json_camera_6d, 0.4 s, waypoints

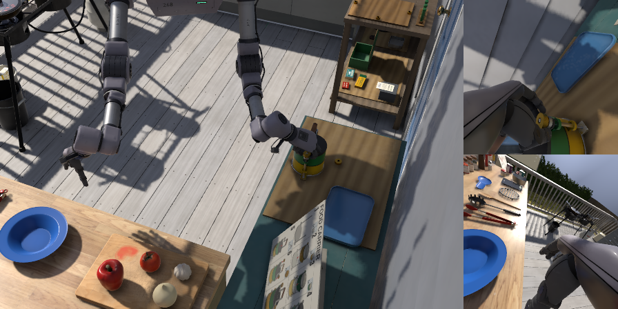R -513 65 1676, -2 79 61, -65 -48 60, 96, tips 15 -12 123, 26 105 124, 5 106 125, -16 106 122, -40 102 103. L 282 -1 1907, 17 39 91, -95 -16 25, 27, tips 15 -27 124, 22 -69 125, 5 -68 126, -11 -40 65, -27 -38 58. Base. Camera 1500, 1 -70 -71
{"right": {"position": [-0.513, 0.065, 1.676], "rotation": [-0.764, 0.383, -0.520, -0.645, -0.477, 0.596], "gripper": 0.096, "thumb": [0.015, -0.012, 0.123], "index": [0.026, 0.105, 0.124], "middle": [0.005, 0.106, 0.125], "ring": [-0.016, 0.106, 0.122], "little": [-0.040, 0.102, 0.103]}, "left": {"position": [0.282, -0.001, 1.907], "rotation": [-0.243, 0.908, -0.341, -0.955, -0.163, 0.248], "gripper": 0.027, "thumb": [0.015, -0.027, 0.124], "index": [0.022, -0.069, 0.125], "middle": [0.005, -0.068, 0.126], "ring": [-0.011, -0.040, 0.065], "little": [-0.027, -0.038, 0.058]}, "base": [0.000, 0.000, 0.000]}

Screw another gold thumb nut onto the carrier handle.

{"right": {"position": [-0.513, 0.065, 1.676], "rotation": [-0.764, 0.384, -0.519, -0.645, -0.478, 0.596], "gripper": 0.096, "thumb": [0.015, -0.012, 0.123], "index": [0.026, 0.105, 0.124], "middle": [0.005, 0.106, 0.125], "ring": [-0.016, 0.106, 0.122], "little": [-0.040, 0.102, 0.103]}, "left": {"position": [0.282, -0.002, 1.906], "rotation": [0.188, 0.920, -0.344, -0.982, 0.171, -0.079], "gripper": 0.007, "thumb": [0.016, -0.039, 0.121], "index": [0.022, -0.062, 0.124], "middle": [0.005, -0.060, 0.123], "ring": [-0.011, -0.040, 0.064], "little": [-0.027, -0.038, 0.057]}, "base": [0.000, 0.000, 0.000]}
